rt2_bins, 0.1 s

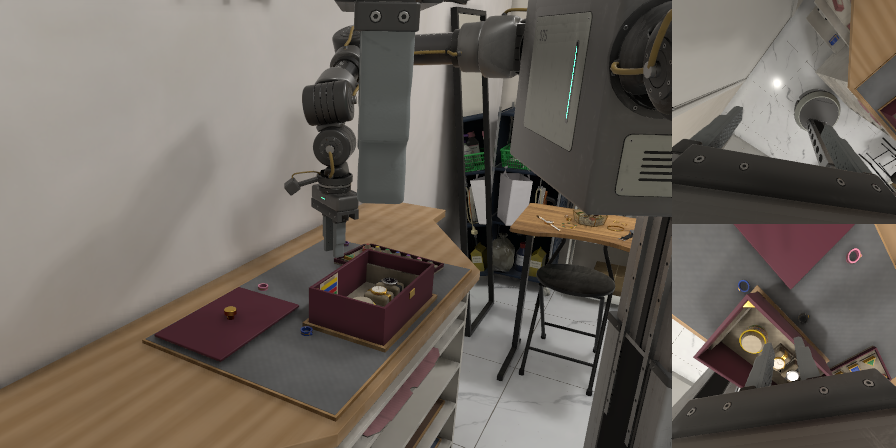R 446 -220 146, 0 0 -100, 52 -86 0, 29. L 396 512 492, 0 0 -100, 0 -100 0, 110. Base. Camera 408 815 552, 3 -95 -32, -100 -4 2

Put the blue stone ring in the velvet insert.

0 137 149 124 127 128 148 189 128 128 128 128 128 128 0 128 128 128
